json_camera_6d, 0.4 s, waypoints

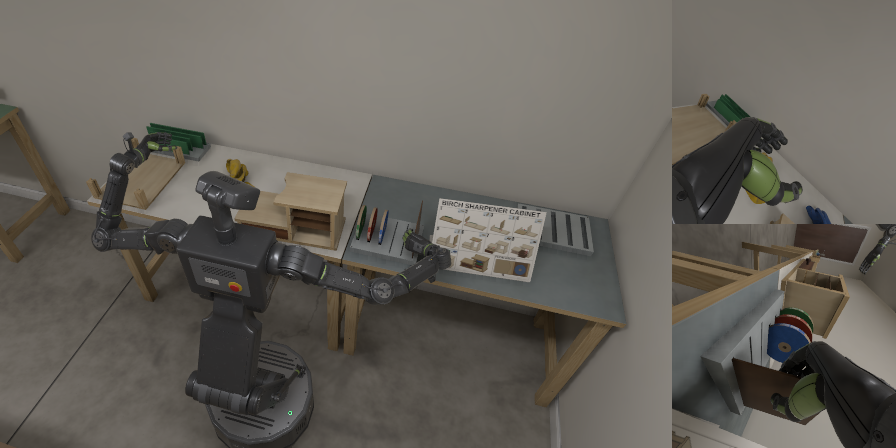R 331 67 1927, 20 -29 94, -97 -19 14, 24, tips 15 27 124, 21 66 125, 4 66 126, -12 67 121, -28 69 109. L -645 -320 1798, 84 -14 52, 48 64 -60, 60, tips 15 -10 124, 21 -85 126, 4 -84 126, -13 -85 122, -28 -87 109. Base. Camera 1528, 1 -70 -71
{"right": {"position": [0.331, 0.067, 1.927], "rotation": [-0.138, 0.938, 0.319, -0.971, -0.192, 0.144], "gripper": 0.024, "thumb": [0.015, 0.027, 0.124], "index": [0.021, 0.066, 0.125], "middle": [0.004, 0.066, 0.126], "ring": [-0.012, 0.067, 0.121], "little": [-0.028, 0.069, 0.109]}, "left": {"position": [-0.645, -0.320, 1.798], "rotation": [0.250, -0.754, -0.607, 0.479, 0.642, -0.599], "gripper": 0.060, "thumb": [0.015, -0.010, 0.124], "index": [0.021, -0.085, 0.126], "middle": [0.004, -0.084, 0.126], "ring": [-0.013, -0.085, 0.122], "little": [-0.028, -0.087, 0.109]}, "base": [0.000, 0.000, 0.000]}

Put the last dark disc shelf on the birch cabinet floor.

{"right": {"position": [0.331, 0.067, 1.927], "rotation": [-0.139, 0.938, 0.319, -0.971, -0.193, 0.145], "gripper": 0.018, "thumb": [0.015, 0.031, 0.124], "index": [0.021, 0.061, 0.125], "middle": [0.004, 0.060, 0.125], "ring": [-0.012, 0.062, 0.121], "little": [-0.028, 0.064, 0.109]}, "left": {"position": [-0.646, -0.319, 1.798], "rotation": [0.249, -0.753, -0.609, 0.479, 0.642, -0.599], "gripper": 0.060, "thumb": [0.015, -0.010, 0.124], "index": [0.021, -0.085, 0.126], "middle": [0.004, -0.085, 0.126], "ring": [-0.013, -0.085, 0.122], "little": [-0.028, -0.087, 0.109]}, "base": [0.000, 0.000, 0.000]}
